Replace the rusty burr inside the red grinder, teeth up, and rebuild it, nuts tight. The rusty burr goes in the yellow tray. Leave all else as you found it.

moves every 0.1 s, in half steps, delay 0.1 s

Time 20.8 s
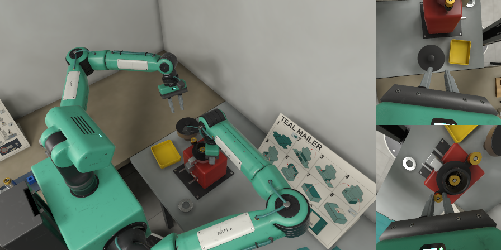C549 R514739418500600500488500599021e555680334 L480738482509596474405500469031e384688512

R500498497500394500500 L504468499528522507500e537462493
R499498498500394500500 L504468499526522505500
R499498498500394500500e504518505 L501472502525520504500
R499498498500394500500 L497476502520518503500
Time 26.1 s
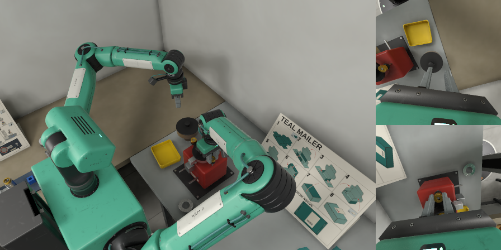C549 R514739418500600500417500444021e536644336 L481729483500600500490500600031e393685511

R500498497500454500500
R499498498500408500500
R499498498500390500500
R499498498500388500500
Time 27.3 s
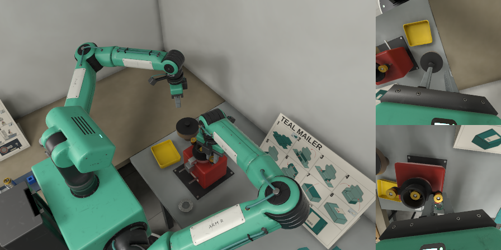C549 R514739418500600500590500457021e550666334 L481729483500600500490500600031e393685511

R500498497500390500500
R500498497501390502500e511530502
R500498497501388502500
R500498497500390500500
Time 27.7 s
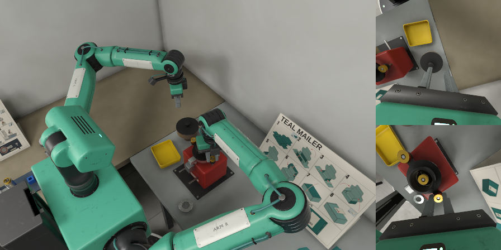C549 R514739418500600500596500527021e552670334 L480729483500600500490500600031e393685511

R500498497500390500500
R500498497500390500500e507524502
R500498497500392500500
R500498497500390500500
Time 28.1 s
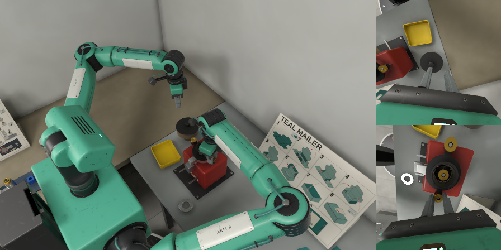C549 R514739418500600500536500593021e554678334 L480729483500600500490500600031e393685511

R500498497500388500500e505524506
R500498497500390500500
R500498497500390500500
R500498497500388500500e504520505
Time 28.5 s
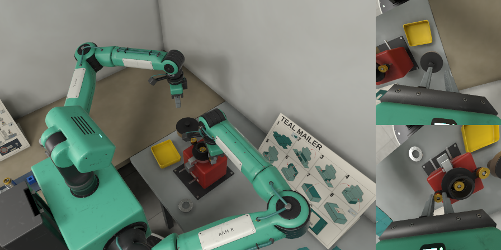C549 R514739418500600500455500590021e556683334 L480729483500600500490500600031e393685511

R499498498500390500500
R499498498500390500500
R499498498500390500500e502518506
R499498498500396500510
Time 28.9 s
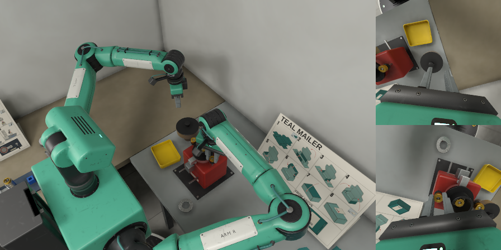C549 R514739418500600501404500528021e556687335 L481729483500600500490500600031e393685511

R499498498500434500500
hold
hold
R499500498500508500500
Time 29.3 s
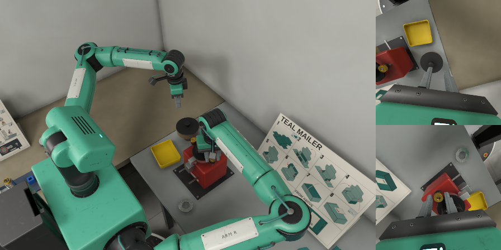C549 R514739418500600501401500489031e557688335 L481729483500600500490500600031e393685511

R499498498500546500500
R500498497500586500500e497484500
R499498496500606500500
R498498497500612500500
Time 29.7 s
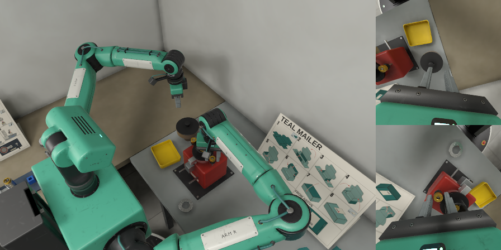C549 R514739418500600500405500532031e556685335 L481729483500600500490500600031e393685511

R498500497500610500500e496482498
R500498497500610500500
R500496497500610500500
R499498498500610500500e496480498
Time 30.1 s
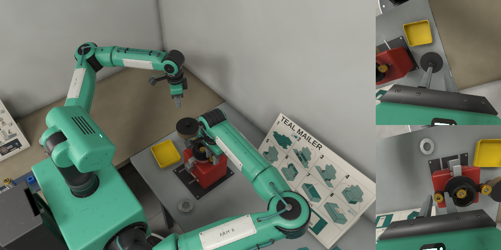C549 R514739418500600500459500591031e555681334 L481729483500600500490500600031e393685511

R499498498500610500500
R499498498502610499500
R500498497502612499500e493476498
R499498496500610500500
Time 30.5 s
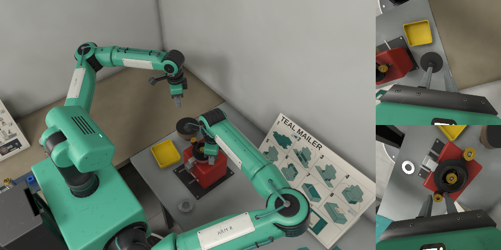C549 R514739418500600500540500592031e554676334 L481729483500600500490500600031e393685511

R499498496500610500500
R499498498500610500500e491476502
R499498498500610500500
R498498497500610500500
